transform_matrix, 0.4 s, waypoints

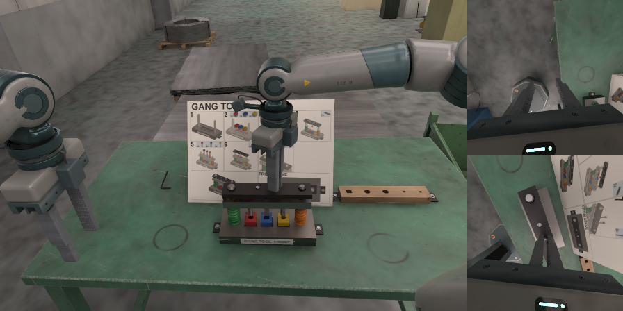R 601 -24 1013, 0 1 -100, 67 -74 -1, 9. L 486 379 1088, 0 1 -100, 94 -35 0, 57. Base. Camera 45 193 1485, 82 -18 -54, -26 -96 -7
right matrix: 0.744 0.669 -0.004 0.601 0.669 -0.743 0.007 -0.024 0.001 -0.008 -1.000 1.013; gripper: 0.009
left matrix: 0.346 0.938 -0.002 0.486 0.938 -0.346 0.008 0.379 0.006 -0.005 -1.000 1.088; gripper: 0.057
base: 0.000 0.000 0.000

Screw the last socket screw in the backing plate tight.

right matrix: 0.942 -0.335 0.001 0.601 -0.335 -0.942 0.000 -0.025 0.001 0.000 -1.000 1.013; gripper: 0.000
left matrix: 0.344 0.939 0.003 0.486 0.939 -0.344 0.009 0.378 0.009 0.000 -1.000 1.088
